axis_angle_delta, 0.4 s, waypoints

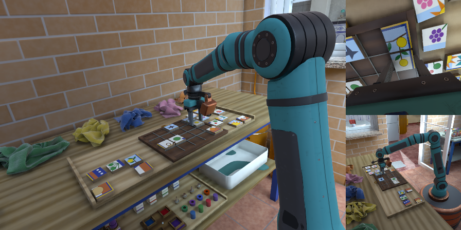R 712 -206 44, 0 0 -100, 8 -100 0, 53. Camera -20 380 457, 79 -49 -37, -55 -83 -9

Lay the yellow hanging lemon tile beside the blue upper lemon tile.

position: 0.0 0.0 0.1; rotation: 0.75 0.66 -0.03 0.1; gripper: 6.8
